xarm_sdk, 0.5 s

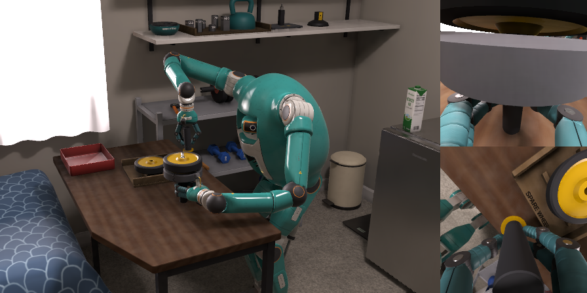R 354 -155 140, -2 1 -100, 82 -57 -2, 22, tips 0 -20 144, 12 21 146, -12 17 146. L 497 133 73, 11 -99 -9, -99 -11 1, 25, tips 0 22 145, 12 -20 146, -12 -21 146. Base. Camera 1175 1773 893, -43 -84 -35, -89 45 1
right.set_servo_cartesian([353.9, -154.6, 139.9, -178.9, 0.3, 55.5])
right.set_gripper_position(146)
right.move_thumb(0.0, -20.0, 144.3)
right.move_index(11.5, 20.8, 146.3)
right.move_middle(-11.5, 16.8, 145.6)
left.set_servo_cartesian([497.3, 133.3, 73.0, 173.9, -84.6, -77.6])
left.set_gripper_position(170)
left.move_thumb(0.0, 21.8, 144.8)
left.move_index(11.5, -20.5, 146.2)
left.move_middle(-11.5, -20.6, 146.0)
base.move(0.0, 0.0, 0.0)

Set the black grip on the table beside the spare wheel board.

right.set_servo_cartesian([351.2, -159.2, 69.7, -179.0, 0.8, 35.1])
right.set_gripper_position(47)
right.move_thumb(0.0, 1.0, 135.3)
right.move_index(11.5, 0.3, 138.3)
right.move_middle(-11.5, 5.8, 141.4)
left.set_servo_cartesian([497.4, 133.4, 72.4, 173.5, -84.6, -77.1])
left.set_gripper_position(71)
left.move_thumb(0.0, -1.9, 134.5)
left.move_index(11.5, 0.4, 137.7)
left.move_middle(-11.5, -0.9, 138.1)
